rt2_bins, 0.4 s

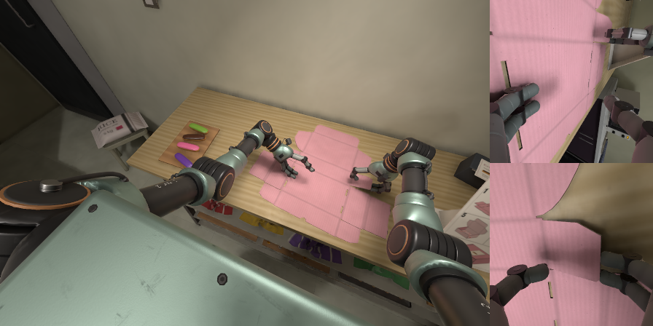R 640 -263 26, 2 13 -99, -11 -99 -13, 53, tips 0 -33 130, 12 37 131, -12 38 131. L 574 -20 55, -11 -85 -51, -7 -51 86, 79, tips 0 49 145, 12 -47 146, -12 -47 146. Base. Camera 116 27 697, 52 23 -82, 41 -91 0

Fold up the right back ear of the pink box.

0 133 175 157 173 123 127 163 128 128 128 128 126 127 128 127 128 128 129 128 128 128 128 65 128 128 128 128 128 128 128 128 128 128 128 128
